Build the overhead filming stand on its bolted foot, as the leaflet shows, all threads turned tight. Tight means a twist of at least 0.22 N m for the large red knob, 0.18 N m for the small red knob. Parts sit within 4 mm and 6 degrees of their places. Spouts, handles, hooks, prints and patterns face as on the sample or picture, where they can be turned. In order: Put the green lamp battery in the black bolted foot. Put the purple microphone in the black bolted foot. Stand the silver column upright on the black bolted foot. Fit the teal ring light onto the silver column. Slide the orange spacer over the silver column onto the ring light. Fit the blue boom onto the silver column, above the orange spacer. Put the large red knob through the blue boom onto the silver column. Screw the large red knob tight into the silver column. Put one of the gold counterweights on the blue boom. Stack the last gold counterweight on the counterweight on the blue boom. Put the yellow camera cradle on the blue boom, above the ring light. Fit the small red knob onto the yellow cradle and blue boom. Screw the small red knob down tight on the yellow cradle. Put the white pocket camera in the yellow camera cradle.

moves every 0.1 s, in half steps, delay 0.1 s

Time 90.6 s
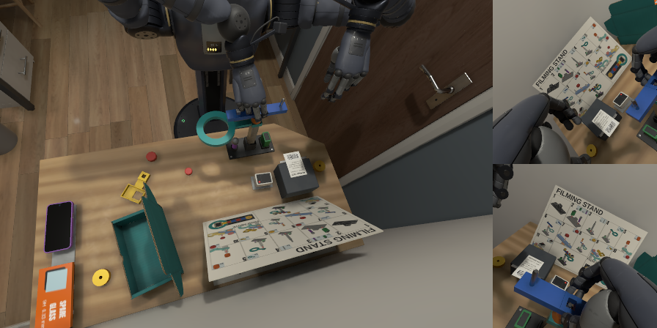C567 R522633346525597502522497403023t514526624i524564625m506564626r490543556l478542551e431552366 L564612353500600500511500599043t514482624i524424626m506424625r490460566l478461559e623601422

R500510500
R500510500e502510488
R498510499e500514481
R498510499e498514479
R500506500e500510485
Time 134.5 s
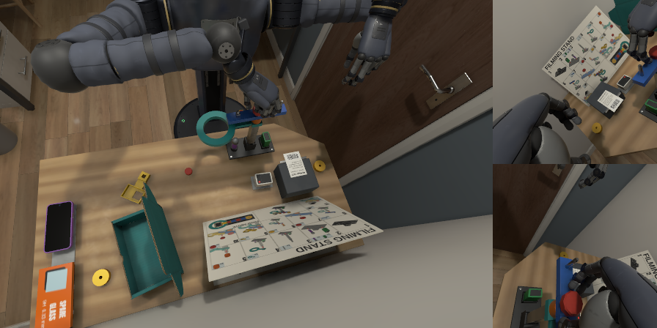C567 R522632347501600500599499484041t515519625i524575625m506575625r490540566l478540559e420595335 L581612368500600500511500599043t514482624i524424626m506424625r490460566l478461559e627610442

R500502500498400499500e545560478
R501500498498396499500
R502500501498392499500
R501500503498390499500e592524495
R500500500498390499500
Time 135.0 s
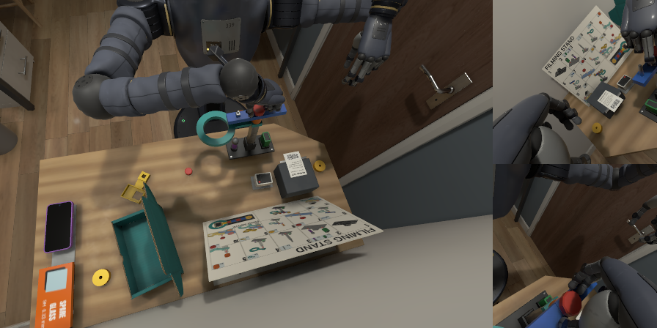C567 R522632347502600500570499571041t515519625i524575625m506575625r490540566l478540559e433610330 L581612368501600500511500599043t514482624i524424626m506424625r490460566l478461559e627610441

R500500500497390501500e596482513
R500502500497404501500e580460519
R500498500497446501500
hold
R498500499498498499500
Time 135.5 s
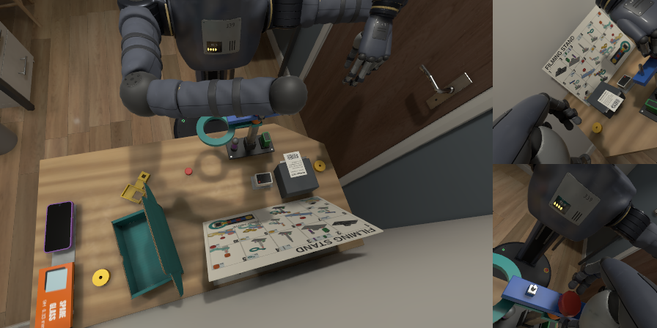C567 R523632347502600501493499600041t515519625i524575625m506575625r490540566l478540559e454607332 L582612368500600500511500599043t514482624i524424626m506424625r490460566l478461559e627610441

hold
hold
R500500500499502502500t500506500i500496500m500495500
hold
R498500499500502500500t500505500i500496500m500495500
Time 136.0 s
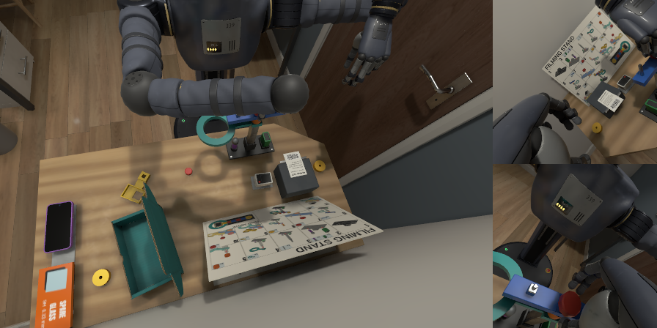C567 R522632347502600500492500600039t515520625i524574625m506574625r490540566l478540559e454607333 L581612368500600500511500599043t514482624i524424626m506424625r490460566l478461559e627610441

Rt499500500i500496501m500495500
R499500502500504500500t500499500m500495500
Ri500495500m501500500
R500500500500504500500i500493500
R500500500500510500500t500502500i500498500m500499500
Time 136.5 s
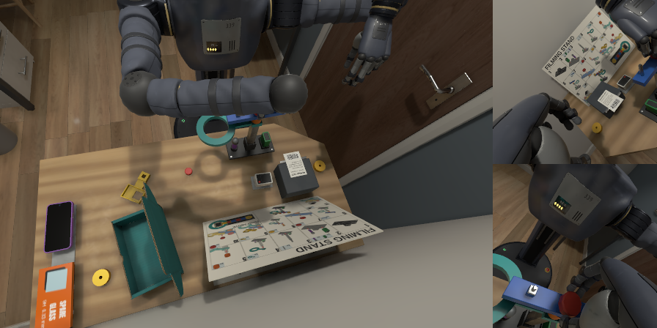C567 R522632347501600500495500600031t515522625i524568626m506567626r490540566l478540559e453607332 L581612368500600500511500599043t514482624i524424626m506424625r490460566l478461559e627610441

R500500500500528500500t501509498i499497499m500496499
R498500499500548500500t501515497i499495498m500493498r500500497l501500498e454496492
R498500499500576500500t503517496i499492497m500493497
R498500499501598498500r500500497l501501497e403486495
R498500499503606499500r500500497
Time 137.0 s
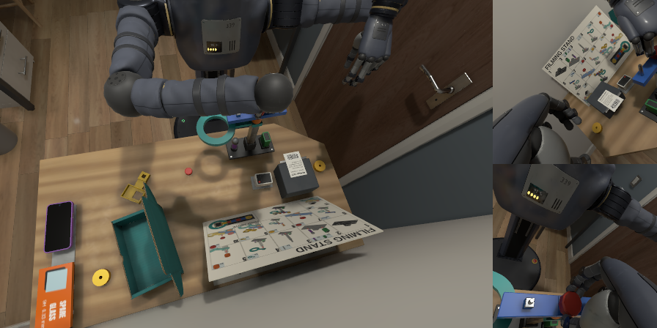C567 R522632347501600500531500595028t514523624i524566626m507567625r490540564l479540558e444606331 L582612368500600500511500599043t514482624i524424626m506424625r490460566l478461559e627610442

R498500499503606499500r500500497l500500498e408466511
R500500500503606499500r500500497l500500498
R499500502501604498500
R499500502500598500500r500501497l500501498e453418538
R499500502502592501500
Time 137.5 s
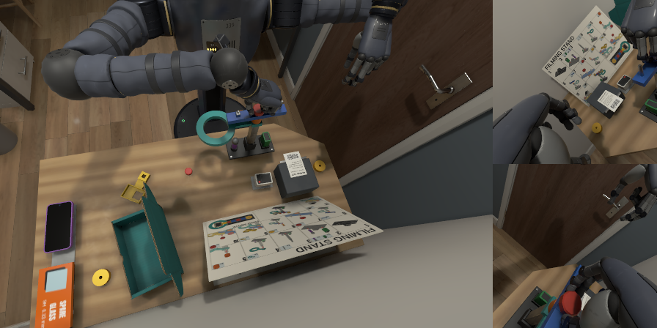C567 R522632347501600500596499527027t514524624i524566625m507566625r490540559l479540554e421596334 L581612368500600500511500599043t514482624i524424626m506424625r490460566l478461559e627610441

R499500502503590499500e496398553
R500500500501590498500t504515497r499501498l500501498
R500500500500592500500
R502500501502600501500t504513497m499494498e563414560
R502500501502606501500t503515497m499493498r500502499
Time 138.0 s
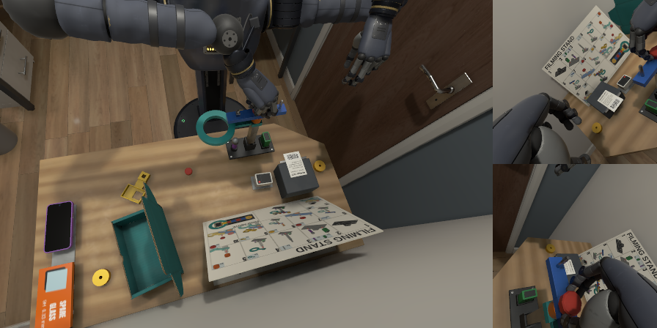C567 R522632347502600500583499445028t515524624i524566625m507566625r490542556l478542551e422571348 L581612368500600500511500599043t514482624i524424626m506424625r490460566l478461559e627610442

R500500500502608501500e595434563
R500500500502608501500m500494498r500501500
R500500500502610501500
R502500501502610501500
R502500501502608501500e592522502
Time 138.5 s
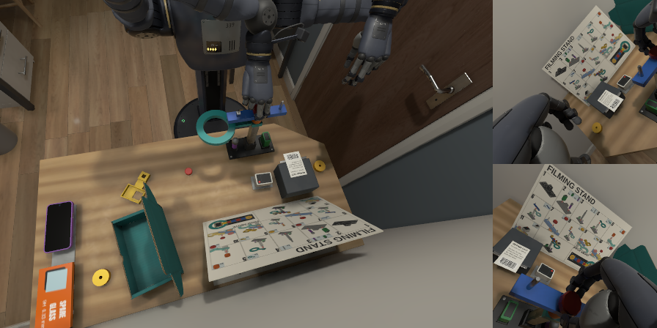C567 R522632347502600500499500400028t515524624i524566625m506566625r490543556l478542551e446555363 L581612368500600500511500599043t514482624i524424626m506424625r490460566l478461559e627610441

R501500503502608501500e576560457
R500500500502608501500e567582435
R498500499504604501500e554576448
R497500501504592501500
R499500502502582501500e532516504
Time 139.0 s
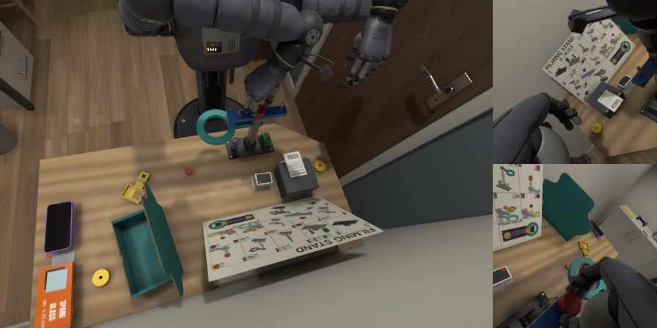C567 R522632347502600500415502448028t515524625i524566625m506566625r490543556l478542551e466569355 L581612367500600500511500599043t514482624i524424626m506424625r490460566l478461559e627610441

R499500502500566500500t503514497i498492498m500495499e528484532
R500500500500536500500t503511498i498494499m500496499
Re506490514
Ri499493498
R498500499t503513497i499492498m500495498
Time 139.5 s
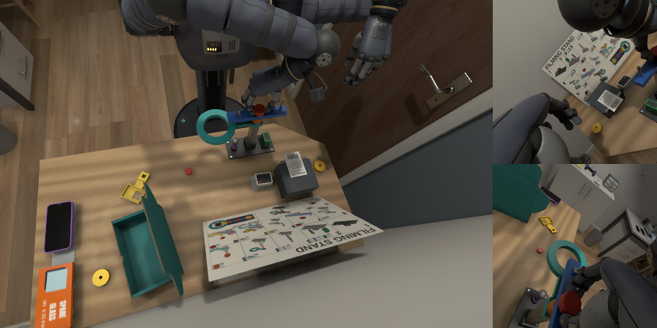C567 R522632347501600500400501493028t515523625i524567626m506566625r490543556l478542551e471568359 L581612368500600500511500599043t514482624i524424626m506424625r490460566l478461559e627610441

Rt503515497i499491498m500494498
R500500500500498500500t502509498i499495499m500496499
R500500500500494500500t500501500i500499500m500499500e498504493
R500500500500486500500t500499500i500501500m500501500e494510486
R498500499500472500500t500498500i500503500m500503500e486516477
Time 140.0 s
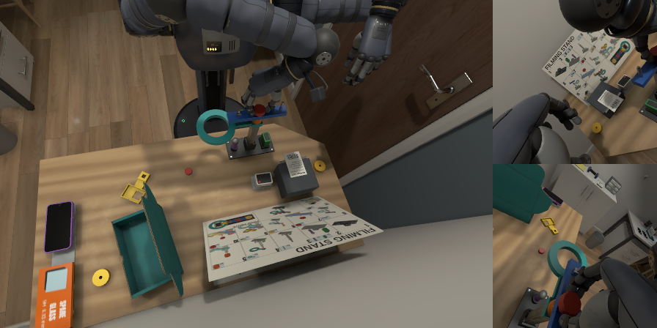C567 R522632347501600500401501489029t515522625i524567626m506566625r490543556l478542551e471568359 L581612368500600500511500599043t514482624i524424626m506424625r490460566l478461559e627610442

R498500499500450500500t500497500i500504500m500504500e479516473
R500500500498422499500t500494500i500507500m500507500r500499501l500499501
R500500500498402499500t500497500m500506500r500499502l500500503
R497500501498396499500r500498506l500499504
R497500501498396499500t500501500r500499504l501498506e434482490
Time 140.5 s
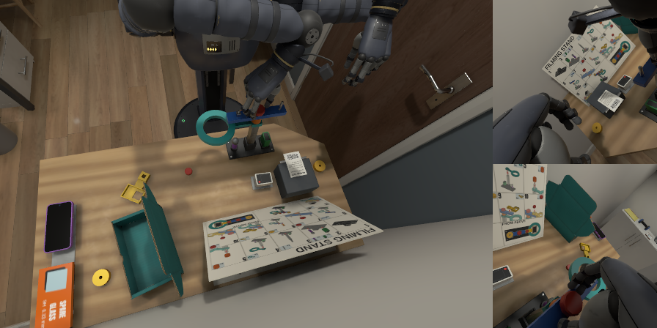C567 R522633347502600500429501430042t515517625i524575626m506574625r490542558l478542553e464570354 L582612368500600500511500599043t514482624i524424626m506424625r490460566l478461559e627610442

R498500499498394499500r500499507
R500498500498394499500l500500502
R500500500498396499500r500499503l500500502
R498500499499396502500r500500501
R498500499499394502500r500500501
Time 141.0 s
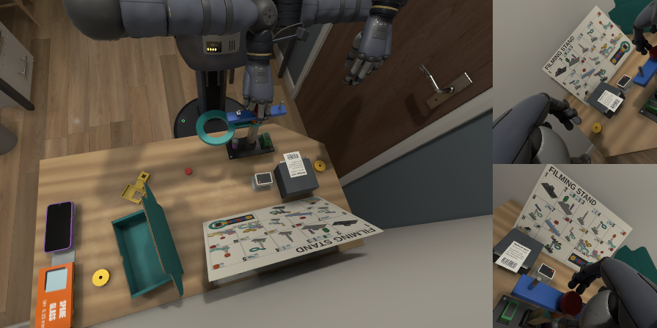C567 R522632347502600500520500402042t515518625i524575626m506575625r490540565l478540559e443571346 L581612368500600500511500599043t514482624i524424626m506424625r490460566l478461559e627610441

R500500500498396499500l501499501
R500500500499398497500
R498500499500400500500e439572475
R498502499500402500500
R501500498500410500500
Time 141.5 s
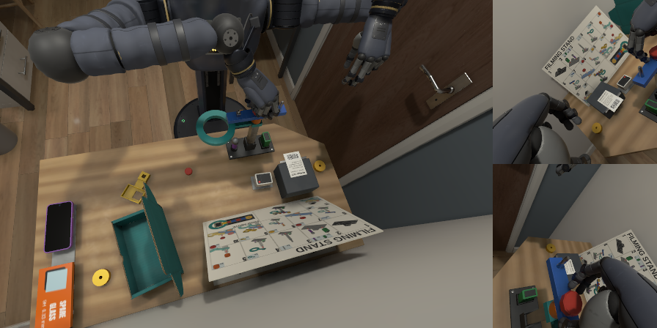C567 R522632347501600500592499461042t515518625i524575626m506575625r490540566l479539560e422589337 L581612368500600500511500599043t514482624i524424626m506424625r490460566l478461559e627610441

R501500498501444498500
R500500500501480498500
hold
R500500500
Rt500505500i500494500m500496500
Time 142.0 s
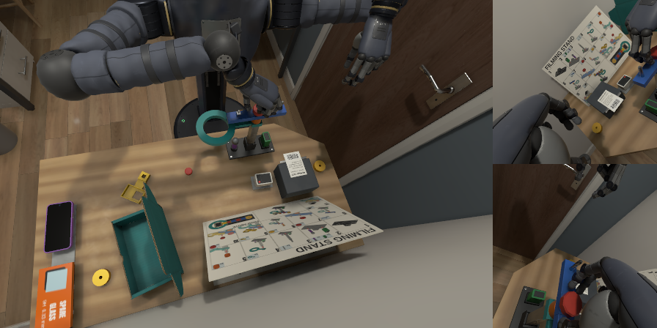C567 R522632347502600500600498494042t515518625i524575626m506575625r490540566l479539560e419599334 L581612368500600500511500599043t514482624i524424626m506424625r490460566l478461559e627610441

R500502500499500502500t500513500i500486500m500488500
R500500500i500490500m500488500
R500498500499500502500t500500499i499493500m500495500
Rt501513496i498493497m500496497r500500499l500500499
Rt502525492i498488496m499491495r500500497l500500497
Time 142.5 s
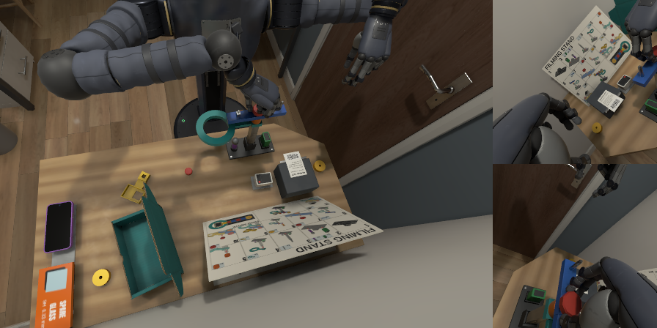C567 R522632347501600500600499494029t515523625i524566627m507567626r490540566l479539560e420598334 L581612368500600500511500599043t514482624i524424626m506424625r490460566l478461559e627610441

Rt503534488i498485494m499487494l501500497
Ri498483494r500500497
R499498502t503533488m500485494r500500497l501501497
Rr500500497
R500498500500506500500i497483494r500500497l500500498
